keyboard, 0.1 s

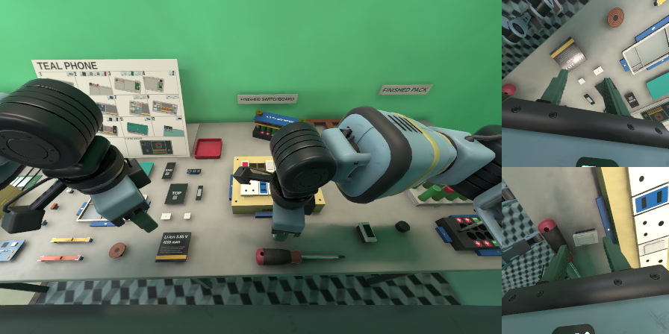R 65 379 159, 0 100 0, 13 0 99, 55. L -209 322 152, -1 100 0, -68 0 73, 55. Base. Head 0 50. Camera 447, 0 77 64, 100 0 0

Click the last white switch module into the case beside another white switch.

R> d1 f6 e1
